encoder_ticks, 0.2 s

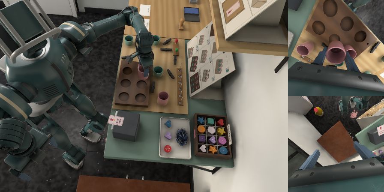R joints -8 132 34 99 -45 101 -151, 356 -323 316, 0 0 -100, 0 100 0, 110. L joints 93 64 -73 113 -81 108 -80, 400 292 142, 0 1 -100, -76 65 0, 55. Torso joints 367. Base. Camera 719 -362 1031, -23 49 -84, 88 48 4
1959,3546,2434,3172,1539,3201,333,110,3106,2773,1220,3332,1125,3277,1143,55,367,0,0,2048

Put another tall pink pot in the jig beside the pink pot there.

1959,3546,2434,3173,1539,3200,333,110,3059,2768,1202,3359,1089,3225,1164,49,367,0,0,2048
